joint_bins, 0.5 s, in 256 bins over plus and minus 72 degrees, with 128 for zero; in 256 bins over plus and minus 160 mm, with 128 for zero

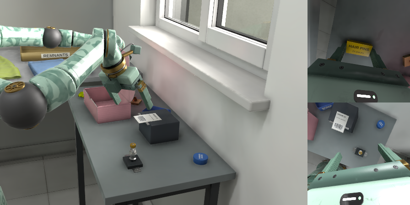R joints 106 65 -76 113 111 -95 41, 573 -293 961, 44 15 -89, 55 -82 14, 110. L joints 98 28 -90 37 119 -99 52, 692 344 778, 1 0 -100, 22 -98 0, 71. Torso joints 189. Base. Camera 286 -1178 1345, 34 86 -38, 93 -36 4

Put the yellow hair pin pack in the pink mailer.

128 128 128 127 127 128 128 255 128 128 128 128 128 127 128 157 128 128 128 128
